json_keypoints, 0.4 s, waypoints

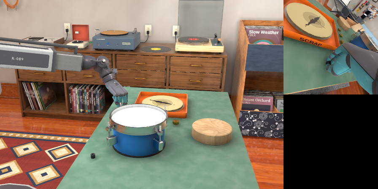R 693 13 17, -1 0 -100, 62 -78 -1, 8, tips 16 37 122, 24 61 122, 6 59 123, -8 29 71, -17 31 61. Base. Camera 449 -1343 592, 24 91 -35, 97 -25 0
{"arm": {"points": [693.8, 12.8, 136.6, 684.1, 23.8, 16.7, 701.2, 2.3, 16.5], "thumb": [15.9, 37.4, 121.7], "index": [23.9, 61.0, 122.2], "middle": [6.2, 58.7, 122.9], "ring": [-8.4, 29.3, 70.6], "little": [-16.7, 30.9, 61.5]}, "base": [0.0, 0.0, 0.000]}

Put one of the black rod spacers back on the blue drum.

{"arm": {"points": [701.3, -4.1, 165.4, 693.9, 4.0, 45.5, 706.4, -11.7, 45.3], "thumb": [15.8, 44.2, 119.1], "index": [23.5, 58.7, 121.6], "middle": [6.3, 53.3, 120.2], "ring": [-8.3, 28.7, 64.5], "little": [-16.7, 30.9, 58.5]}, "base": [0.0, -0.2, 0.000]}
